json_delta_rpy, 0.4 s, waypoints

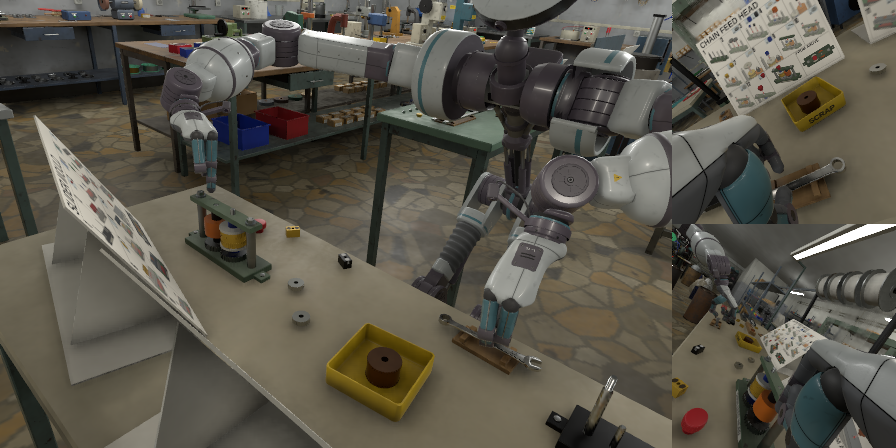R 784 -325 122, 20 41 -89, 39 80 45, 0, tips 30 55 100, 26 60 154, 8 55 93. L 676 282 38, -2 -1 -100, -99 -15 2, 10, tips 24 -36 134, 26 -80 135, 9 -54 93. Base. Camera 1280 444 514, -68 -57 -47, -67 74 7

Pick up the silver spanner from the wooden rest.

{"right": {"position": {"x": -0.1, "y": 0.2, "z": -0.1}, "thumb": {"thumb_x": -0.5, "thumb_y": 0.4, "thumb_z": -0.5}, "index": {"index_x": -0.2, "index_y": -0.7, "index_z": -0.2}, "middle": {"middle_x": -0.2, "middle_y": -0.3, "middle_z": 0.6}}, "left": {"position": {"x": -0.2, "y": -0.1, "z": 27.1}, "rotation": {"roll": 0.0, "pitch": 0.1, "yaw": 0.0}, "thumb": {"thumb_x": 0.1, "thumb_y": -0.7, "thumb_z": 0.0}, "index": {"index_x": 0.0, "index_y": 0.0, "index_z": -0.1}, "middle": {"middle_x": 0.0, "middle_y": 0.0, "middle_z": 0.2}}}
